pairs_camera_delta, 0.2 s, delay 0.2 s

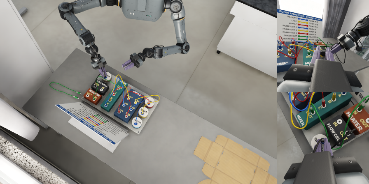R -249 -128 1596, 31 77 56, -80 53 -28, 11. L -93 -176 1541, -80 53 -28, -60 -74 32, 20. Base. Camera 2249, 4 -42 -91

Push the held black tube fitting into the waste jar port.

R: position x=-3 y=+3 z=+17 rotation rx=+0.3 ry=-0.1 rz=+0.0 grip=-11 | L: position x=+1 y=+0 z=+0 rotation rx=+0.0 ry=+0.0 rz=-0.1 | base forward=+0 left=+0 turn_left=+0.0
